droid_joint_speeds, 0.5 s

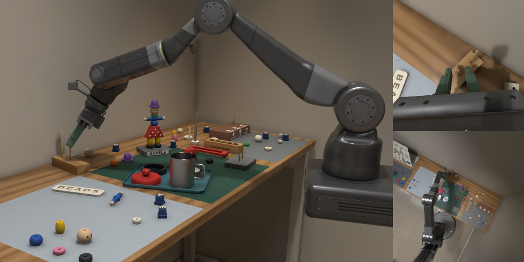R joints -1 67 44 17 38 150, 863 -13 88, 51 19 -84, 35 -94 0, 25. Torso joints 461. Base. Camera 222 1256 458, 20 -95 -23, -98 -21 4

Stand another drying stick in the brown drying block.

[0.00, 0.10, -0.05, 0.02, -0.05, -0.03, 0.86, 0.000, 0.000, 0.000, 0.000]
